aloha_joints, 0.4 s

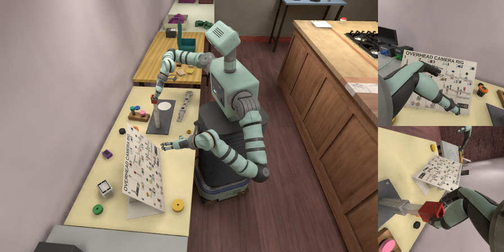R joints 63 69 -40 135 84 -81 23, 459 -144 1021, 49 -19 -85, 34 94 -1, 31, tips 13 16 105, 17 59 105, 4 59 105. L joints 9 55 17 136 86 -73 93, 442 251 1037, 24 -78 -57, -96 -29 -1, 81, tips 13 10 103, 18 -89 104, 3 -89 105. Torso joints 224. Base. Camera 540 883 1762, -20 -68 -70, -96 29 -1
[0.153, 0.956, 0.296, 2.369, 1.508, -1.283, 1.631, 1.00, 0.013, 0.010, 0.103, 0.018, -0.089, 0.104, 0.003, -0.089, 0.105, 1.103, 1.201, -0.700, 2.362, 1.461, -1.415, 0.404, 0.38, 0.013, 0.016, 0.105, 0.017, 0.059, 0.105, 0.004, 0.059, 0.105, 0.224, 0.000, 0.000, 0.000]

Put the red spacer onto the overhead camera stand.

[0.154, 0.956, 0.296, 2.369, 1.508, -1.283, 1.631, 1.00, 0.013, 0.010, 0.103, 0.018, -0.089, 0.104, 0.003, -0.089, 0.105, 1.086, 1.197, -0.704, 2.365, 1.439, -1.407, 0.401, 0.19, 0.014, 0.029, 0.102, 0.018, 0.052, 0.103, 0.004, 0.053, 0.104, 0.224, 0.000, 0.000, 0.000]
